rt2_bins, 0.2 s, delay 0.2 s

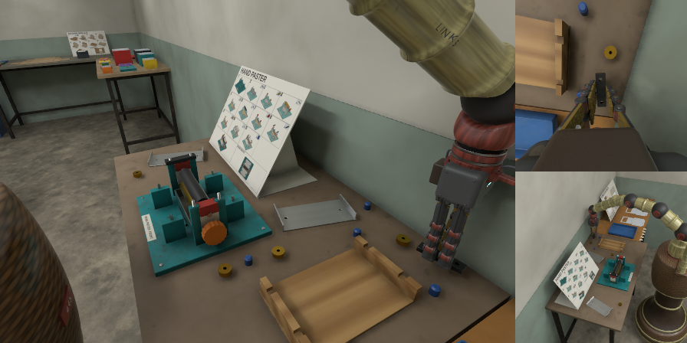R 820 -143 51, 1 0 -100, 95 31 1, 19. Base. Camera 388 -384 433, 30 82 -49, 93 -36 -3

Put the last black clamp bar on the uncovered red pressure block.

0 95 149 148 128 128 86 237 128 128 128
